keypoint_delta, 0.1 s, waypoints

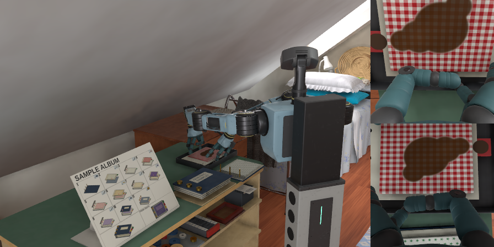R 157 811 2078, -36 89 30, 64 0 77, 55, tips 18 -92 115, 19 -21 85, -19 38 131, -19 -38 130. L 49 815 2170, 18 97 -15, -64 0 -77, 55, tips 18 92 115, 19 21 85, -19 -38 131, -19 38 131. Base. Camera 850, -1 29 96, 100 3 0

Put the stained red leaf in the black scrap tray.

R499499502495500496501500503t500500500i500500500m500500500r500499501 L502502501497500495503500501t500500500i500500500m500500500r500500500 B500500500
